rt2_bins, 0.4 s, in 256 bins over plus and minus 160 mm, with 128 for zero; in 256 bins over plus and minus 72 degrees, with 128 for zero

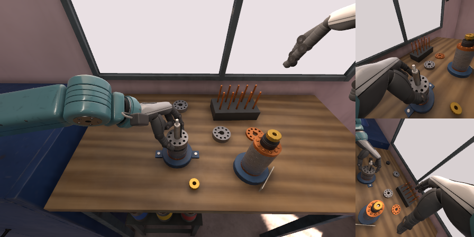R 437 -245 1124, 0 0 -100, 91 42 0, 96, tips 15 -12 123, 21 106 124, 4 106 125. L 439 10 939, -20 -46 -86, -93 38 1, 34, tips 16 -13 124, 15 -79 125, 7 -45 63. Base. Head 1 46. Camera 189 1 1267, 69 1 -72, 2 -100 0

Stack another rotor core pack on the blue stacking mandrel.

0 128 128 128 128 128 128 0 128 128 128 128 128 128 128 128 128 128 128 123 128 128 128 204 128 128 128 128 128 128 128 128 128 128 128 128 128 128
